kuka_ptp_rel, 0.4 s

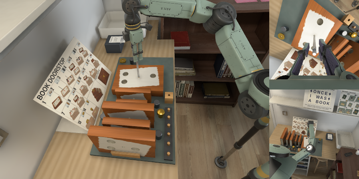R joints 46 122 -83 75 -60 103 163, 765 -23 1073, 1 0 -100, -78 62 0, 30. Torso joints 607. Base. Camera 424 522 1570, 37 -53 -76, -88 -47 -10

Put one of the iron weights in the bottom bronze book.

PTP_REL {A1 -6.48, A2 1.42, A3 -1.08, A4 -5.77, A5 0.36, A6 2.22, A7 -0.78}
GRIP(40.7)
